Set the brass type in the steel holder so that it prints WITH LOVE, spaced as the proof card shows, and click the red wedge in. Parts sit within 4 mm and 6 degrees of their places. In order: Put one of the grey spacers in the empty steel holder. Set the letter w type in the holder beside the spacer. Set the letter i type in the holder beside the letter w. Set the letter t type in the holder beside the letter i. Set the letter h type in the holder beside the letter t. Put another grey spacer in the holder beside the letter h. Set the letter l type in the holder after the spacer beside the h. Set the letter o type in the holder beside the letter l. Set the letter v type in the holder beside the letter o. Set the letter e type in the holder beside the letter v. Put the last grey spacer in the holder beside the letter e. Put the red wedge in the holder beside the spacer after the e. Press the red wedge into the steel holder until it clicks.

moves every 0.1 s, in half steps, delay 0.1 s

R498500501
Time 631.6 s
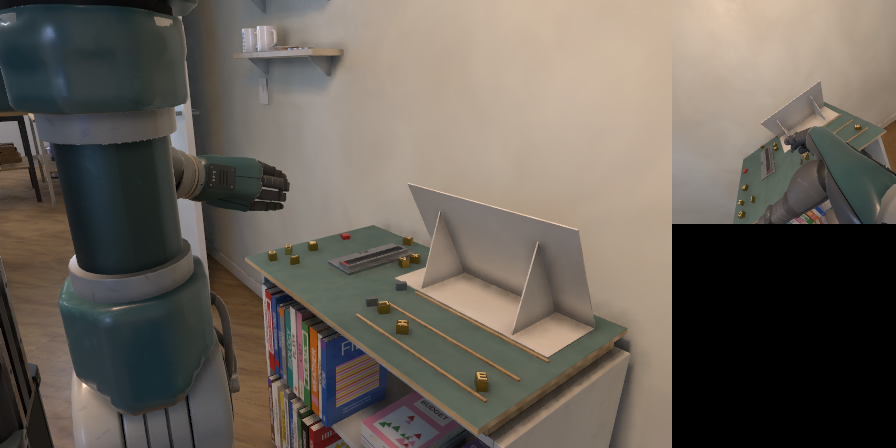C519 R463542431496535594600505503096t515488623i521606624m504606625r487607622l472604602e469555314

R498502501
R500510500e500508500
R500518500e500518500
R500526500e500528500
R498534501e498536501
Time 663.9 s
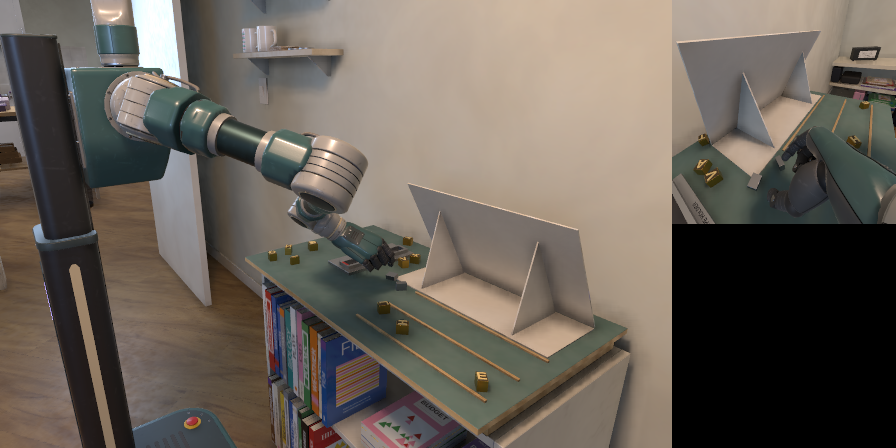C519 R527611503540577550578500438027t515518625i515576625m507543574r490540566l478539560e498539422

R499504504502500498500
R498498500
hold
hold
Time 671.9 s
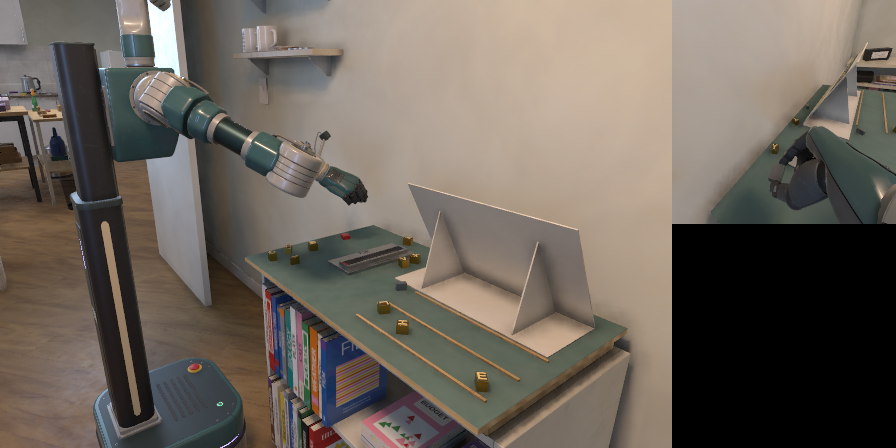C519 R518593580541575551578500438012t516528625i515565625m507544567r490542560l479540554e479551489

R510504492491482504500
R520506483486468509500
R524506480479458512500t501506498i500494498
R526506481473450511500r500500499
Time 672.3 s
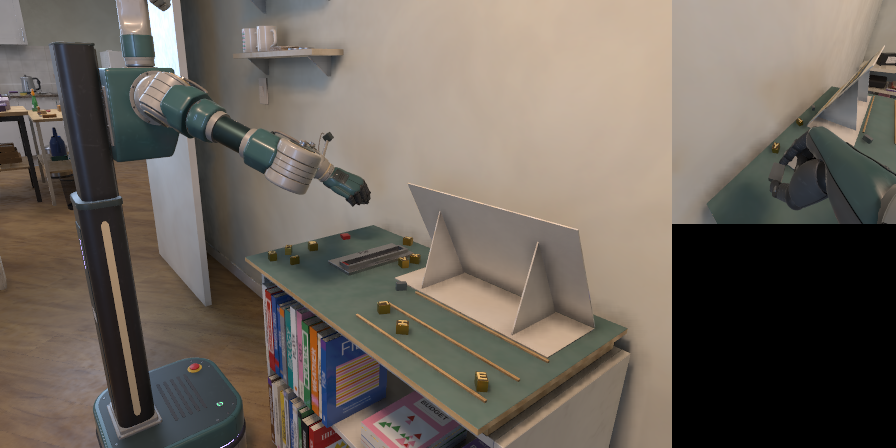C519 R520595578531580551586500448012t516528625i515565625m507544567r490541560l479540554e478547484

R526508483471444511500t501507498i501493498
R523506484470442508500t501508498i501492498m500500498r500501498l500501499
R521506486469442504500t501509498i501491498r500501498l500501498
R521506488467444500500t501510498i502490498m500500497r500501498e507470497
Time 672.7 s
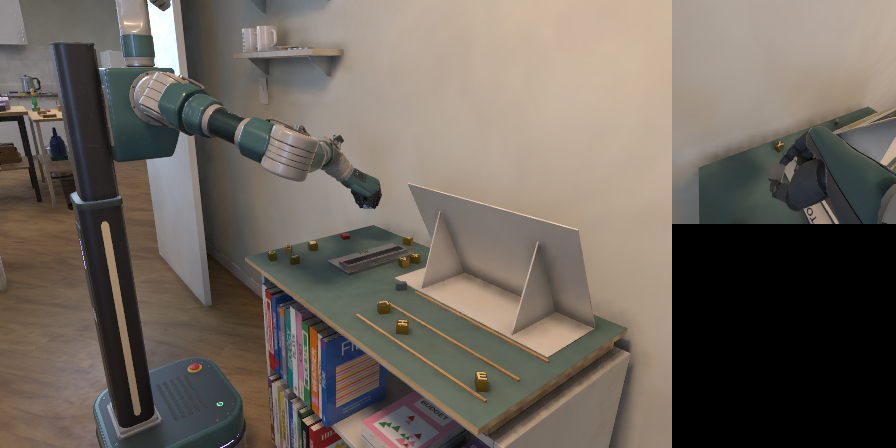C519 R525597574506591541599500486011t516528624i515565625m507545566r490542559l479540554e478539477

R518506489468444496500t501511497i502489497r500501498l500501498
R516506489469442492500
R514508489467442490500
R514506491470442486500
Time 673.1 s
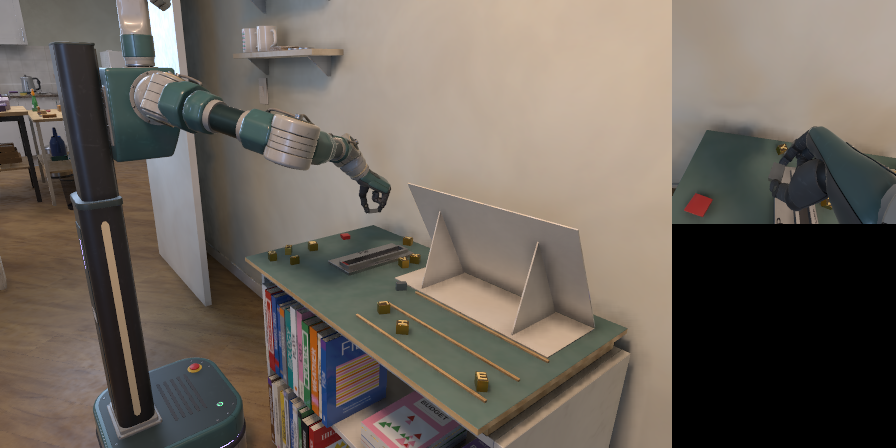C519 R529599571495598519596500528011t517529624i516564625m507545563r490543556l478542551e479534477

R510508490471442484500
R510508490473442480500
R510508490476444477500
R509508487478444475500
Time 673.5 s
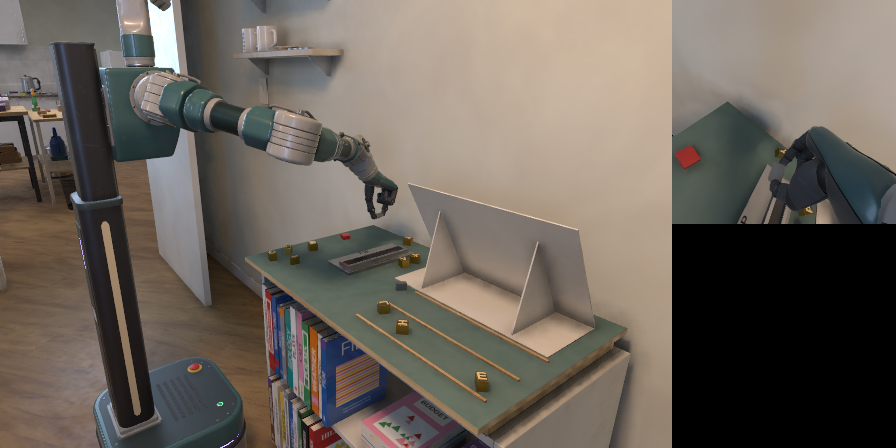C519 R532602567503600496576500565011t517529624i516564625m507545563r490543556l478542551e480532479

R509510485481442474500e498488491
R509510485483442472500e496488489
R509508485487444471500e493492484
R507512483490444469500e491492482
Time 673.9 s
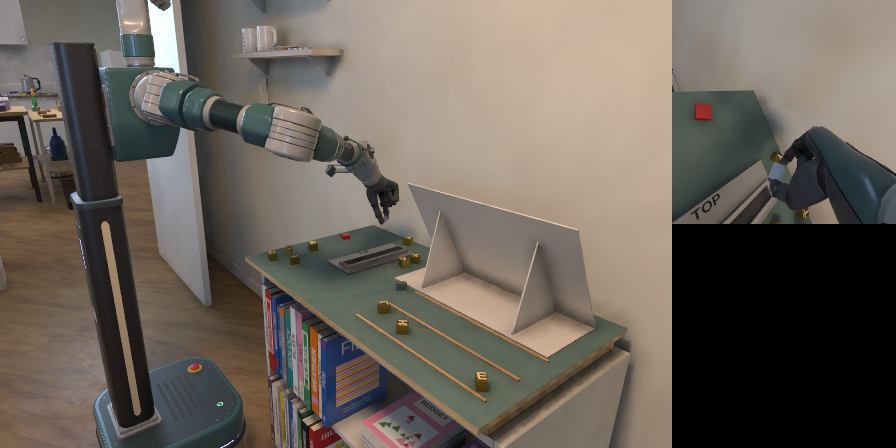C519 R536604564526596488542500591011t517529624i516564625m507545563r490543556l478542551e479530477

R510512482494444468500
R507510483497452473500
R505508487500462480500
R504508489500466482500t500509498i501491498
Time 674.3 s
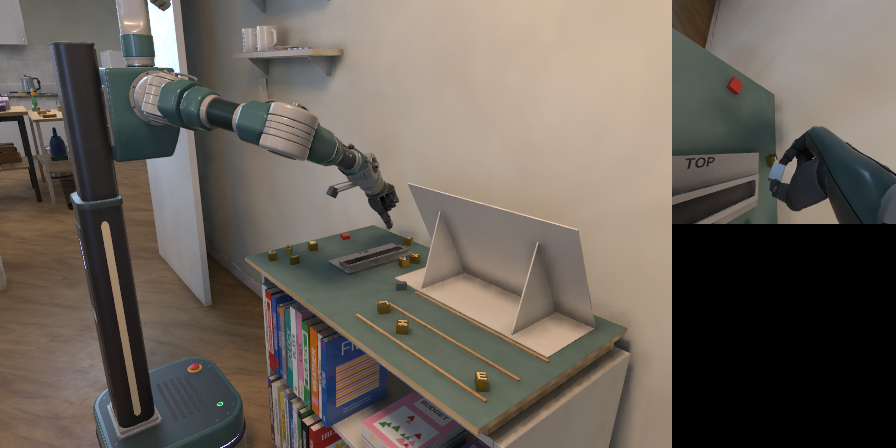C519 R539606561548588499504499600011t517529624i516564625m507545563r490543556l478542551e478529473

R506510489500468482500t500508498i501492498m500501499
R506510489501470482500t499504499i500496499m499500500
R504508491503470482500m500500502r500499501l501499501e482542486
R504508489503470484500m500499503r500499502l501499502e480552488
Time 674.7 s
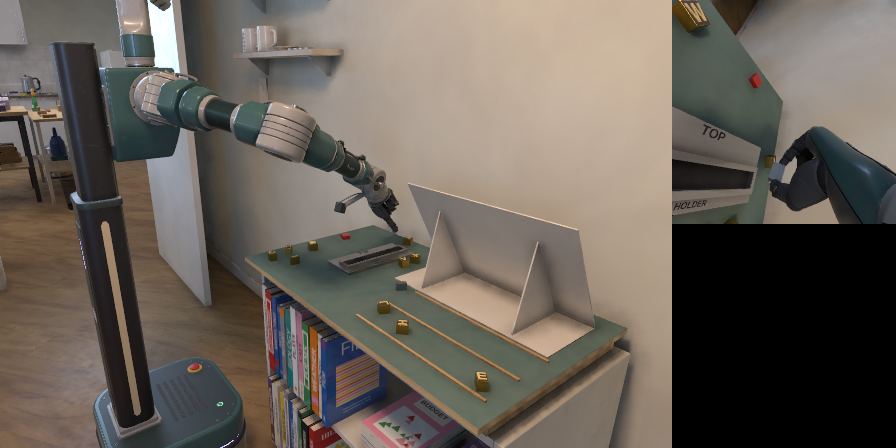C519 R542608559558581512480500598011t517529624i515565625m507545563r490543556l478542551e476530472

R504514489505466483500i501495499r500499502e477558491
R506522489508458479500m500500502r500500502e479568502
R504526491508460479500l500500501e482564509
R503520494509472483500t500505499i501494498
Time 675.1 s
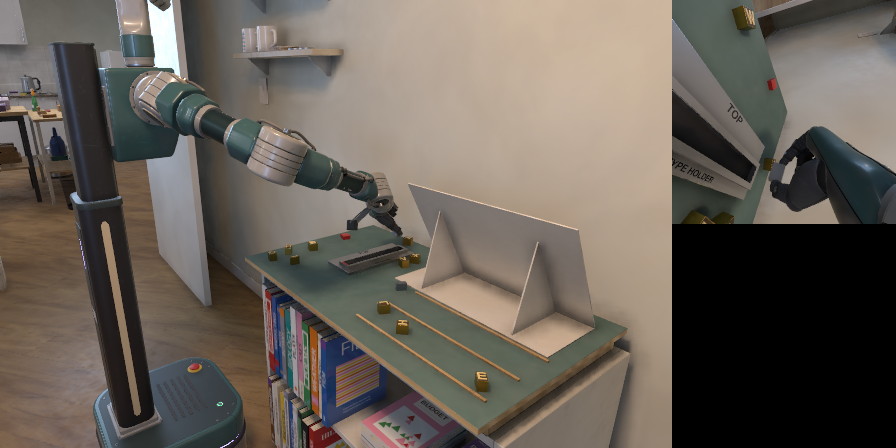C519 R543612557562572531456500590011t516528624i515565625m507544566r490542558l479541553e472542470

R500510500506484491500t500504499
hold
R496498501500498498500
Rt500506499i500496499
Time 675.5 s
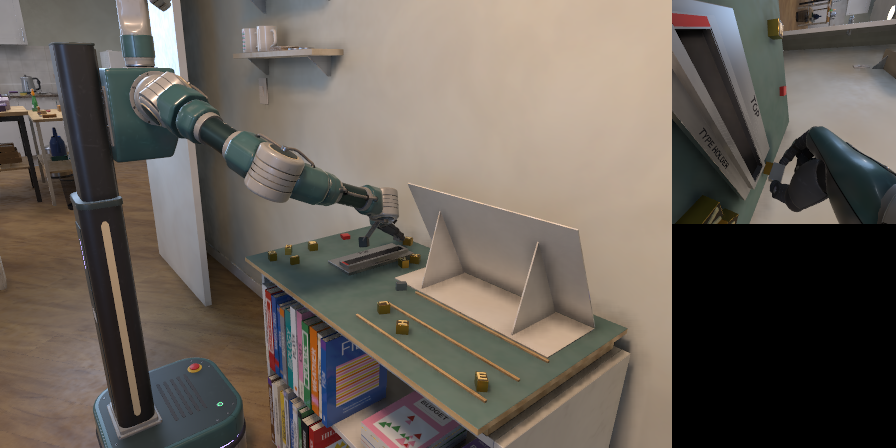C519 R544614557562566543444499583012t516528624i516564625m507544566r490542559l478541554e470548471

R498498500
hold
hold
hold
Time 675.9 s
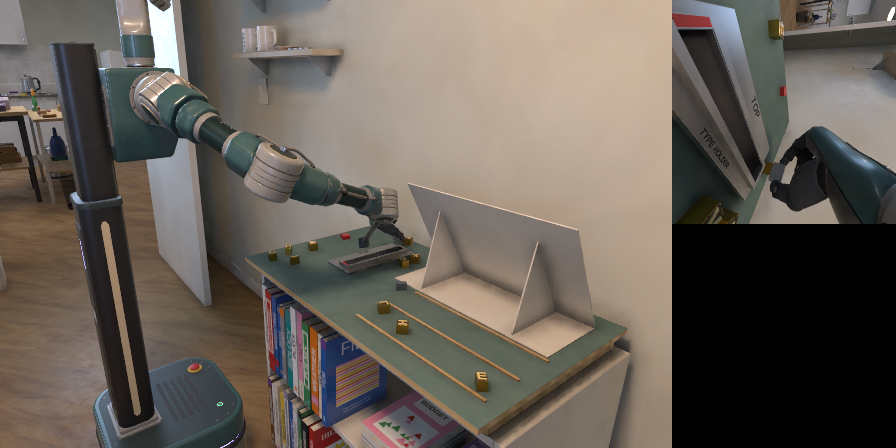C519 R544614557562565543444499583011t516528624i515565625m507544566r490542559l478541554e470548471

R500506498489500494500
R501516496480500488500
R500522498483500491500
R498524500491500496500
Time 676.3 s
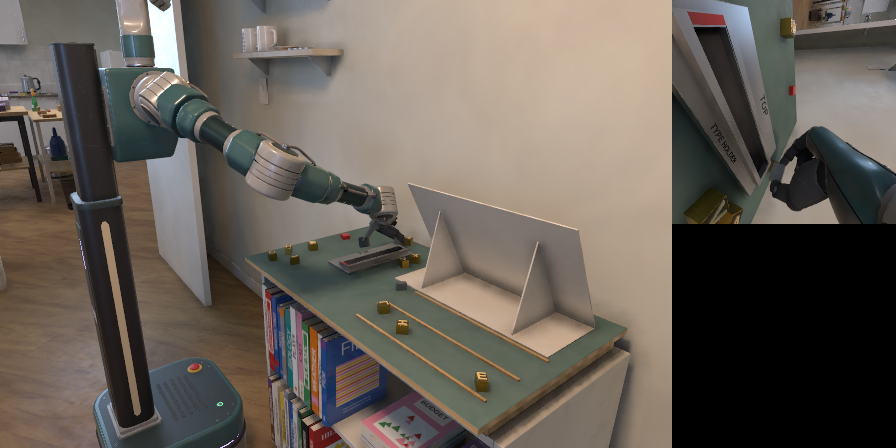C519 R544617556566566537444509582011t516528624i515565625m507544566r490542559l478541554e471547472

R496522501
R495514503
R497506504506502503500
R501502504511502506500
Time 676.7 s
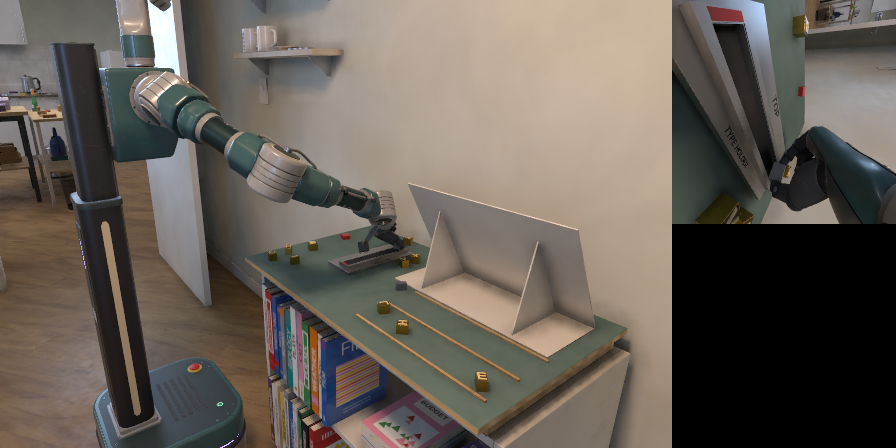C519 R544621556566566536444512582011t516529624i515565625m507544566r490542559l478541554e471549473

R503502505511500506500
R504502503511498506500
R502506500509500506500t500506498i501494499
R502508500t500507498i501493499m500500499r500500499
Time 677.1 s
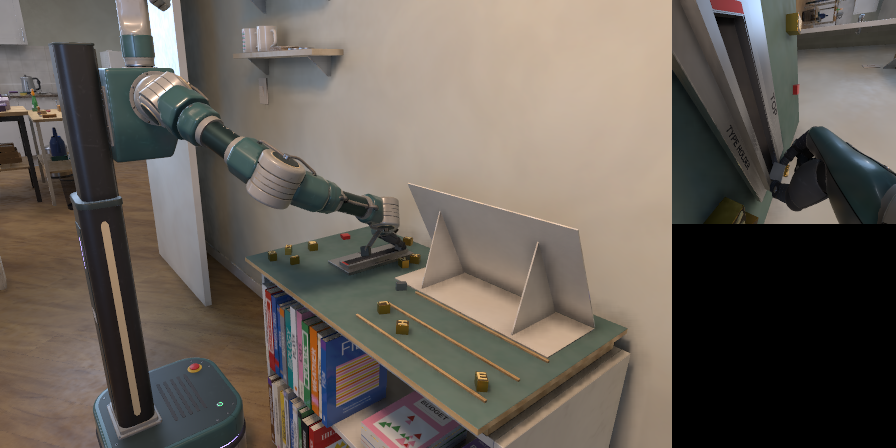C519 R545622557563566541444502583012t516528625i515565625m507544566r490542559l478541554e470552475

R500508498t500509498i501492499m500500498r500500498l500500499
Rt501510498i502491498r500501498l500501498
Rt501511497i502490497m500501498r500501498
Rt501511497i502489497
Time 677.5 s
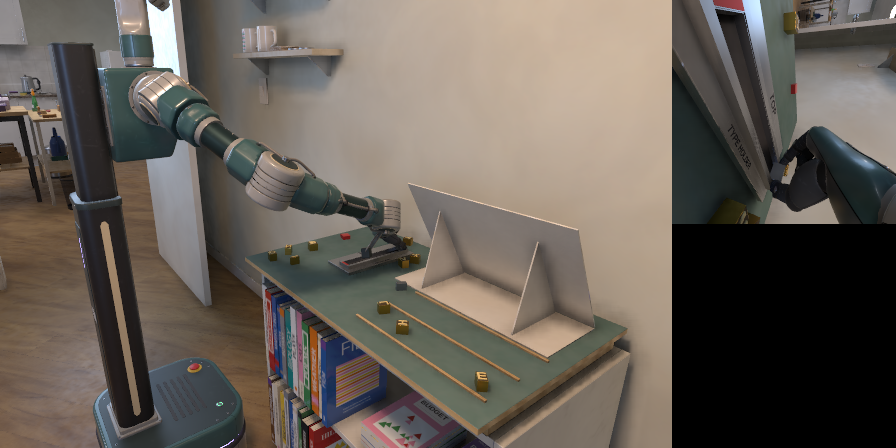C519 R546622557562566542444500583011t516528624i515565625m507544565r490543557l478542552e470554476

hold
Rm500500499l500500499
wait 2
Rt500506499i501494499
Rt501500500i500499500l500500501
Rt500499500i500501500
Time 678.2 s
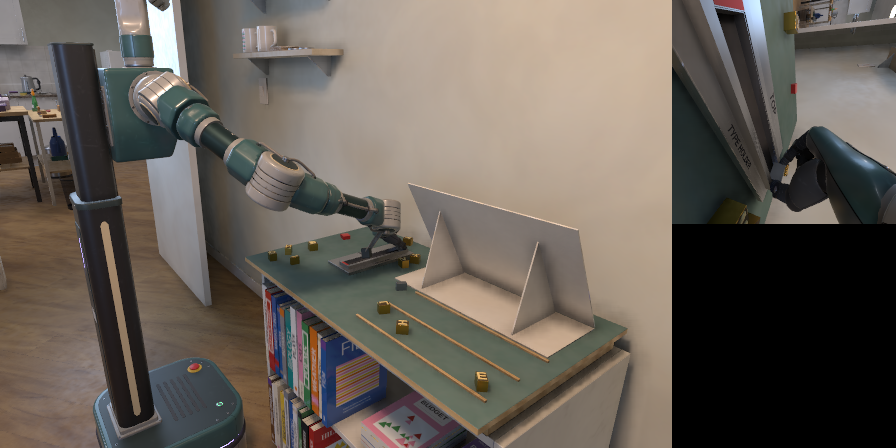C519 R546622557562566542444500583011t516529624i515565625m507545563r490543556l478542551e470554476

Rt500498500i500502500
Rt500498500i500503500
Rt500497500i500504500
Rt500491500i500511501m500499505r500499502l501498502
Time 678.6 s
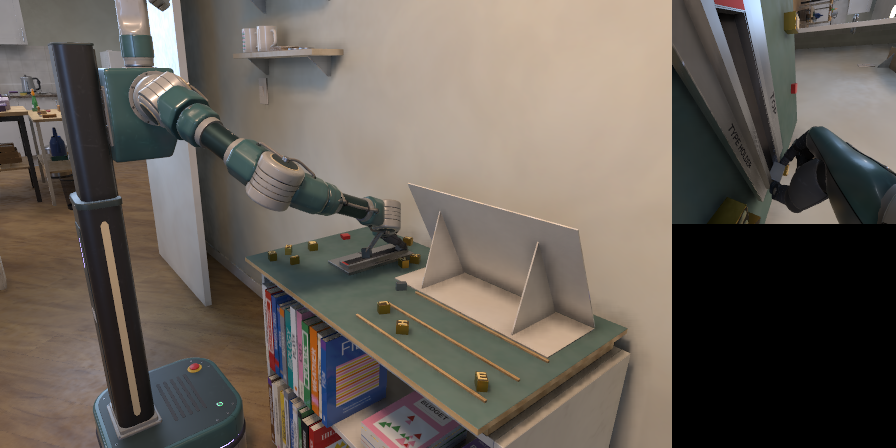C519 R546622556562566542444500583014t516526624i515565625m507545563r490543556l478542552e470554476

Rt499489500i500513501m500498507r500497504l500499503
R496506501t500493500i501514501m499498508r500498506l501498505
Rt500498500i501507500m499500506l501500503
R496496499500500500500t500501500i500499500r500500502l500500503
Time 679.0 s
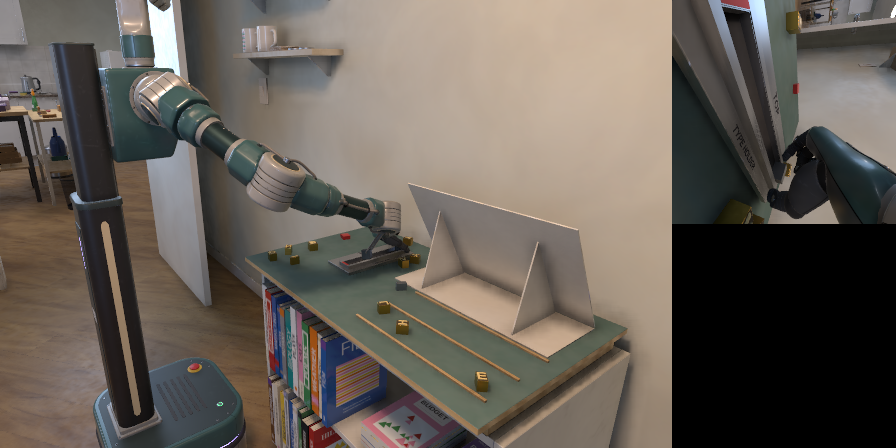C519 R546623557562566542444500583029t515516624i515578626m507543570r490540561l478540555e470554476

Ri500496500m500501502r500500502l500500502
R498496500r500500502
Ri500498500m500500501r500500502
Rr500500502l501500501
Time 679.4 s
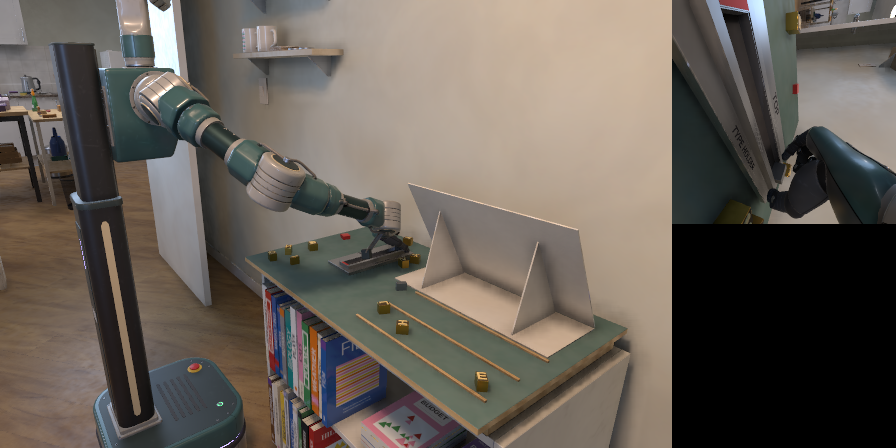C519 R546623556562566542444500583028t515517624i515577626m506544573r490540564l478540558e470554476

hold
R498488502
R498472502l500499501
R487454502497506504500
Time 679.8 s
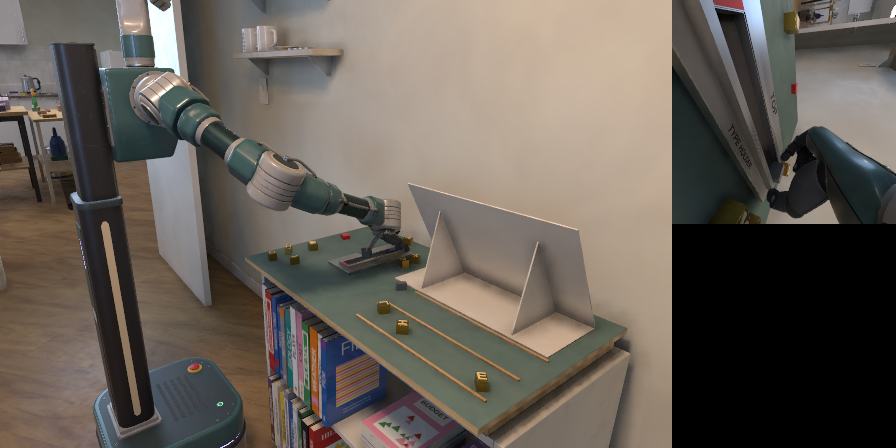C519 R546621557562566542444500583028t515517624i515576626m506544574r490540566l479540559e470554476

R469444504494520509500
R456450508491528515500
R455470510493530517500
R462484509495528515500
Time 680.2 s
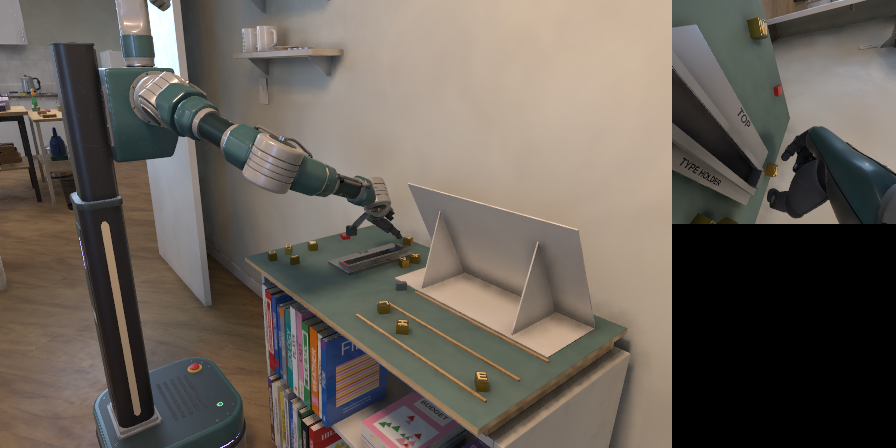C519 R539612557562573529457501590028t515517624i515576626m506544574r490540566l479539560e470543469

R462490507495528515500
R462490507495528517500
R464490507497528518500
R466492508499528518500
